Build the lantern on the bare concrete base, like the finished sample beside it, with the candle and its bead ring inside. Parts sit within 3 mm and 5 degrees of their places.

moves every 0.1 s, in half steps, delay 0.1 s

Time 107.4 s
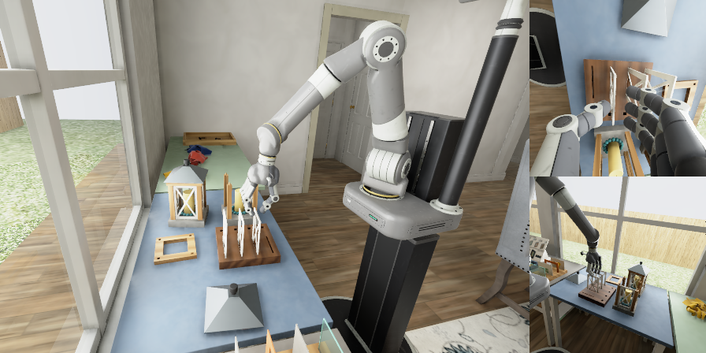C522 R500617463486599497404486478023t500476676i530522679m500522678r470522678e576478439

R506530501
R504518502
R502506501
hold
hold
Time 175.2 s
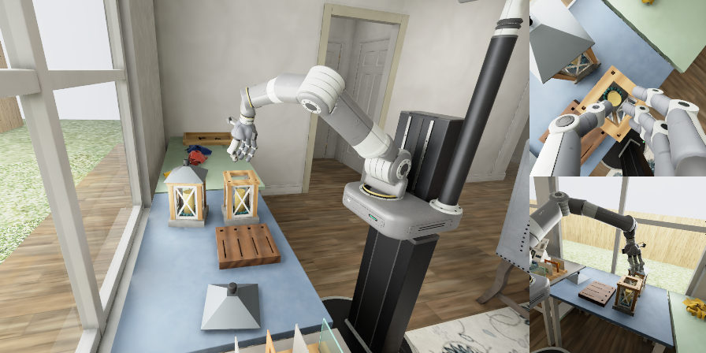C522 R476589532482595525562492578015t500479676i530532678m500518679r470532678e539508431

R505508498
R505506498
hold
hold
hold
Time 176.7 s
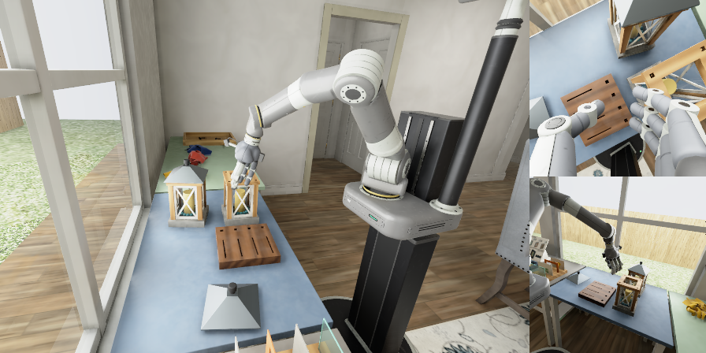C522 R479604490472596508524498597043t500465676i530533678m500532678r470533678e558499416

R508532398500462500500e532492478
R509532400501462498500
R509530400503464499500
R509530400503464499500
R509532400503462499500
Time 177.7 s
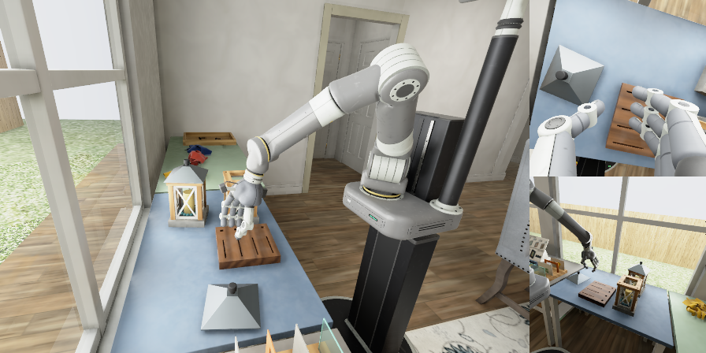C522 R483621433473596493454493589043t500465676i530532678m500532678r470532678e575496404

R508532398499470502500
R509532399499472502500
R509532405498474504500
R506532415497478503500
R505530436497486501500e492528474
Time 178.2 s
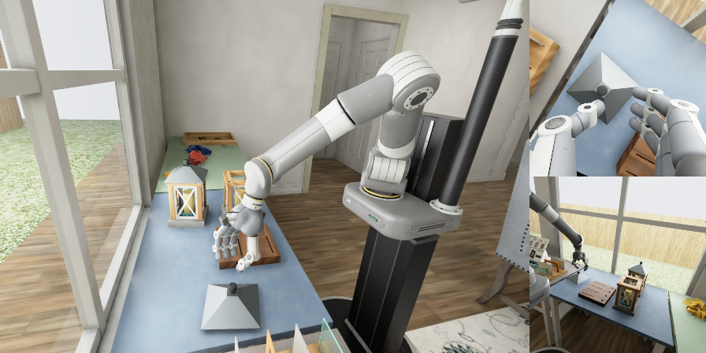C522 R484630405475596486432493573043t500465676i530532678m500532678r470532678e578500399

R505526460497494501500
R504516482
R502504496
hold
hold
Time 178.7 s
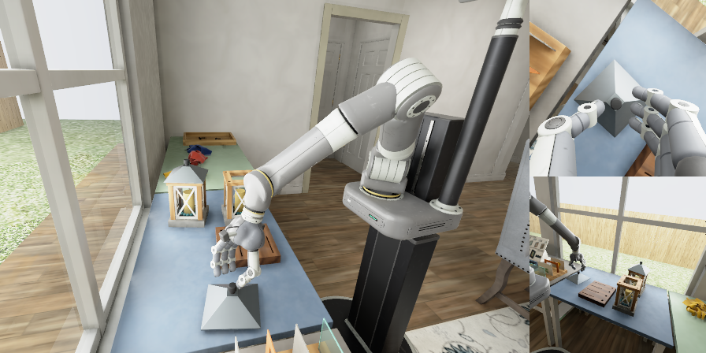C522 R485634397475595483428493570043t500465676i530532678m500532678r470532678e577504395

R504524502
R503544503
R501550503
R502542501
R504524502
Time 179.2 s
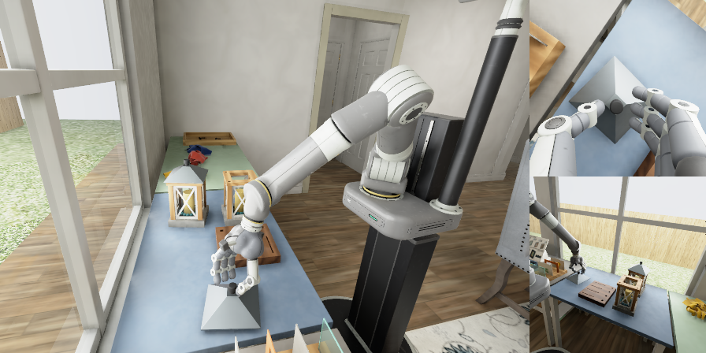C522 R485643397475595483428493570043t500465676i530532678m500532678r470532678e573507394

hold
hold
R503500499
Rt500511500m500492500
Rt500513500m500493501
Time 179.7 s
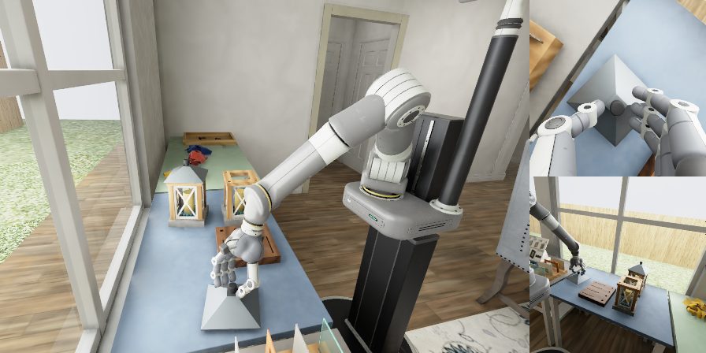C522 R485645398475595483429493570043t500466676i530532678m500532678r470532678e572509393

Rt500512500m500493501
Rt500507500m500492500
Rt500505500m500491499
Rt500506500
Rt500507499m500490498
Rt500508499m500489498
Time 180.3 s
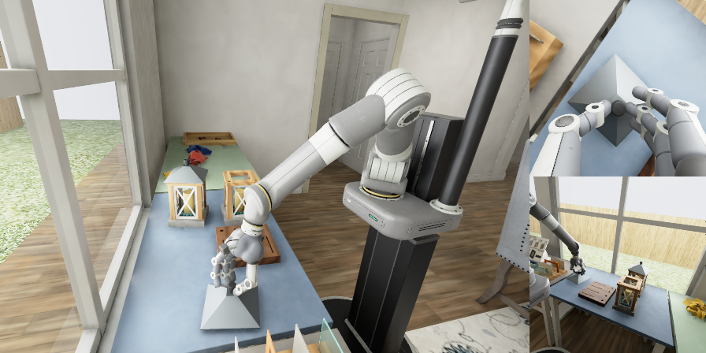C522 R485645398475595483429493570020t500478677i530532678m500522679r470532678e572509393

R502502501t500508498m500488497
Rt500508497m500487496
Rt500508496m500486495
Rt500508495
hold
R502500501
R502488501
R502474501
R502466501
R502466501
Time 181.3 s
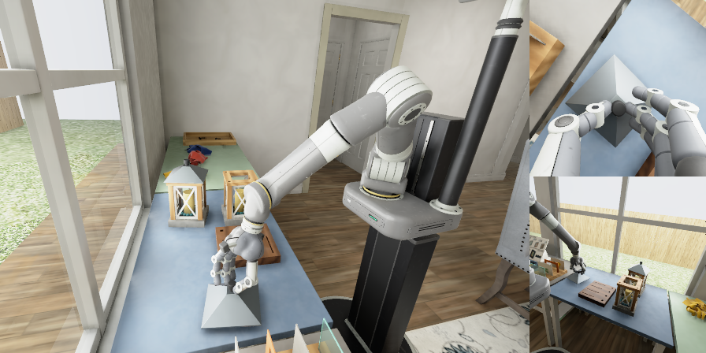C522 R485642398475595483429493570019t500479675i530532678m500521679r470532678e573507394

R502468501e512496499
R502474501
R503486499
hold
hold
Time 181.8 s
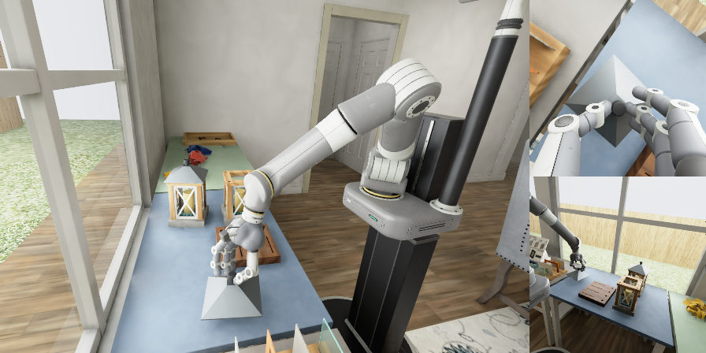C522 R485635398475595483428493570019t500479675i530532678m500521679r470532678e577504395

R501472503500504500500
R502442505500508500500
R503420517500514500500
R503410532501520498500
R500412553501524498500e531478510
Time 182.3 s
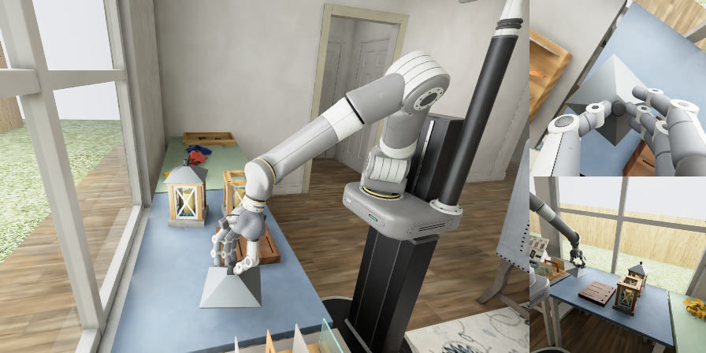C522 R485624399474595485433493574019t500479675i530532678m500521679r470532678e583499397

R499424574503524499500
R498442590503526499500
R499458598502528501500
R496468604502530501500
R498472605503530499500
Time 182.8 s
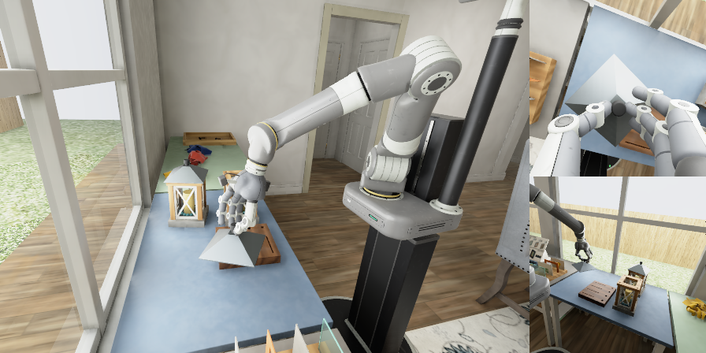C522 R484605420471595492453493588019t500479675i530532678m500521679r470532678e589492403

R498472605501530498500e473508501
R499474603501532498500e470512499
R499474603503534499500
R498472605502534501500
R496472604502532501500
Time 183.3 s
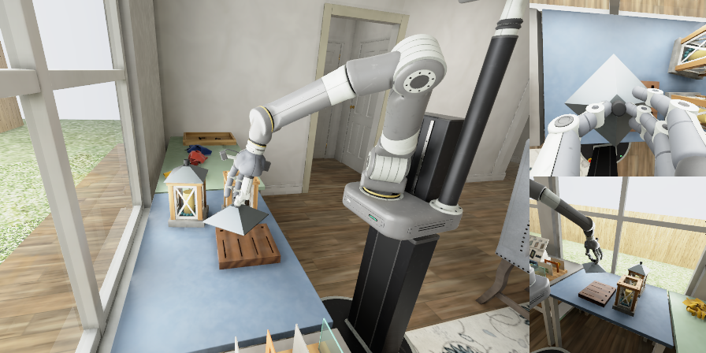C522 R483598449472596502481493598019t500479675i530532678m500521679r470532678e584492406

R496472604503532499500
R497472602503532499500
R499472603502532501500
R498472605502532501500
R498472605502530501500
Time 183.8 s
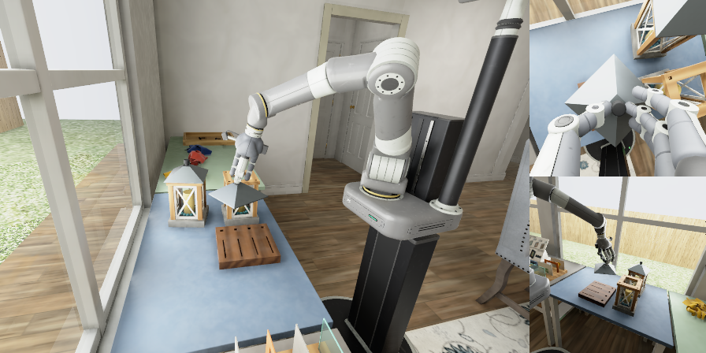C522 R481590478474596511512492599019t500479675i530532678m500521679r470532678e573493410

R497474602502528501500e438522524
R497472602502528501500
R499474603502528501500
R498476605502526501500
R499484603502522501500
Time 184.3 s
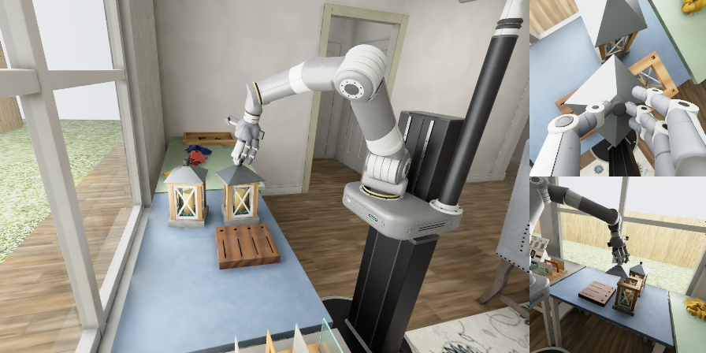C522 R480582507478596519539491591019t500479675i530532678m500521679r470532678e558497419

R498494596502520501500
R500510572502516501500
R501522547502510501500
R500524524
R502522510501502503500
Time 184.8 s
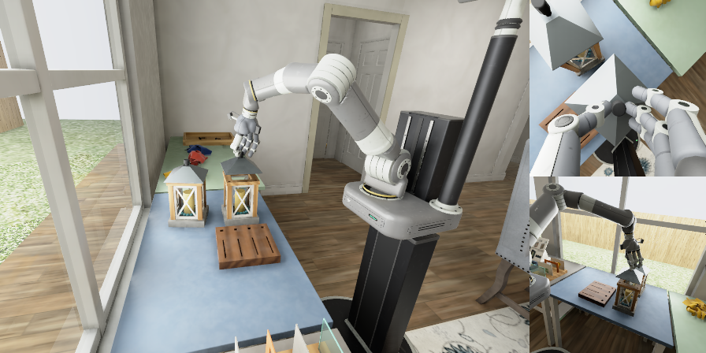C522 R479583530482596523554490583019t500479675i530532678m500521679r470532678e545502432

R505516503
R504510500
hold
hold
R503500499
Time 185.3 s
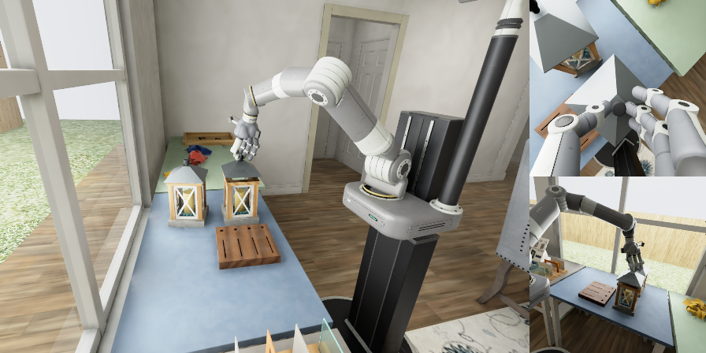C522 R479587532481595523555491583019t500479675i530532678m500521679r470532678e543503433

hold
hold
hold
R504504500
R504512502
R504514502
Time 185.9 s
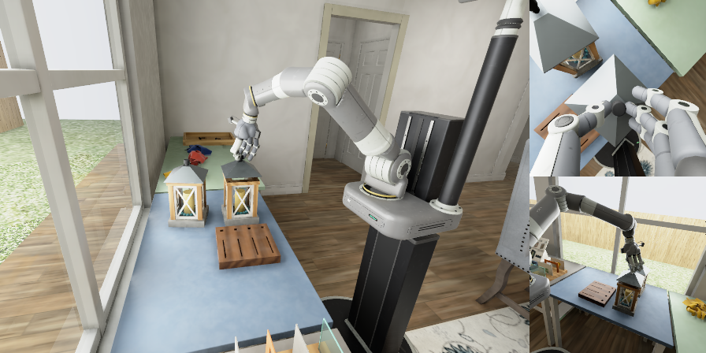C522 R479588532481595523555491583019t500479675i530532678m500521679r470532678e543503433

R504510502
R504508500
R503508497
R502510496
R501508498
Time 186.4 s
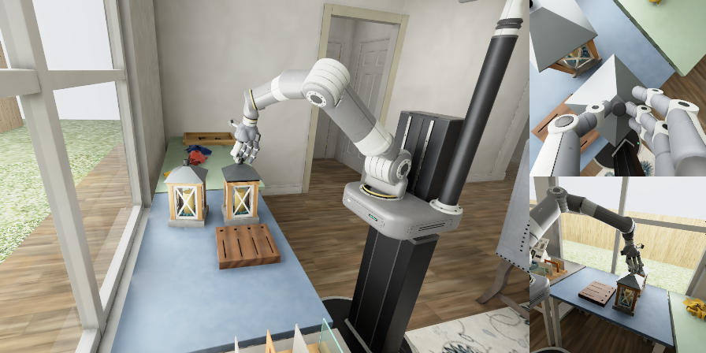C522 R479591532481595523555491583019t500479675i530532678m500521679r470532678e542504433

R501506498
R501506498
hold
hold
hold
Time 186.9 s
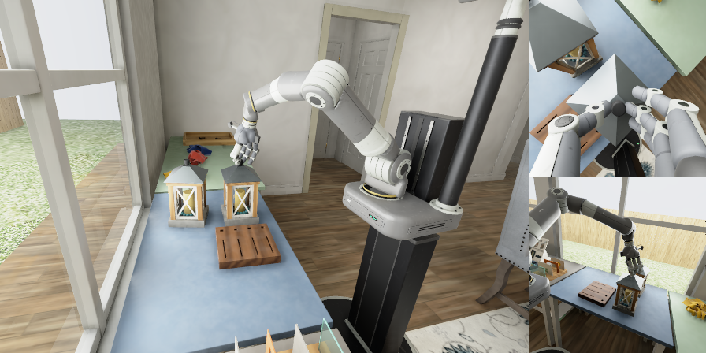C522 R479593532481595523555490583019t500479675i530532678m500521679r470532678e542505433

Rt500500501m500498499
R503494499t500501500m500499500
R503476497t500499500i500502500m500501500r500502500e498506495
R503458495t500498499i500503500m500502500r500503500e505498494
R504450473497496501500t500496499i500505500m500504499r500505500
R506452450495490502500t500488500i500508500m500511499r500508500
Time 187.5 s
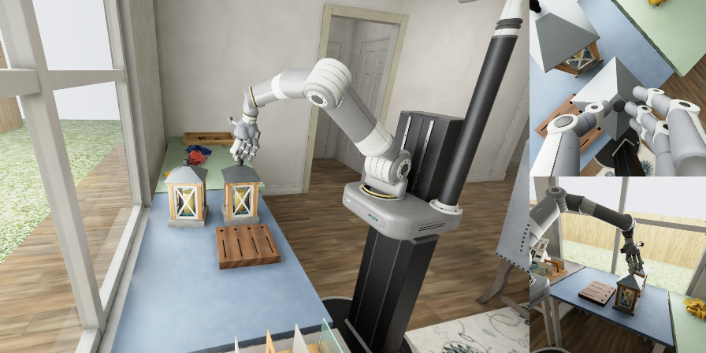C522 R478586530481595523555491583023t500477675i530534678m500523679r470534678e543504432

R509458429493486506500t500480500i500515500m500520499r500515500
R507464417493484506500i500512500r500512500
R505468417491484505500t500487500i500506500m500511499r500506500
R506472421491484505500i500498500r500498500
R506480439494486504500i500495500m500501500r500495500
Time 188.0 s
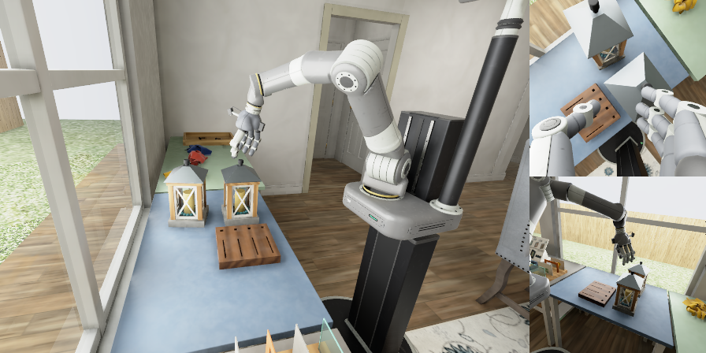C522 R479575509474595514543499590062t500457675i530547678m500542678r470548678e558493425

R504484458495490502500
R502492477
hold
R504502502499500502500
R504502502
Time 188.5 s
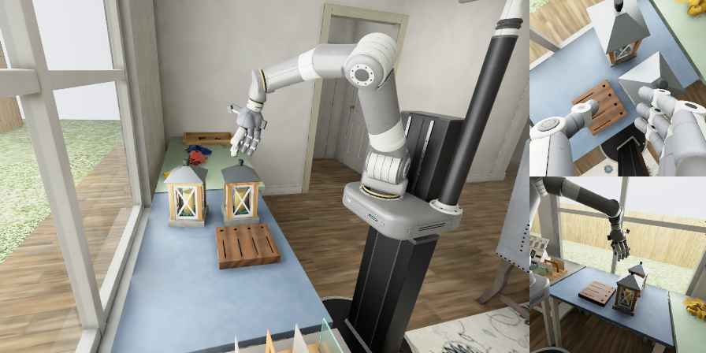C522 R480572501472595509538502593064t500455675i530543678m500543678r470543678e566490423

hold
hold
hold
hold
hold
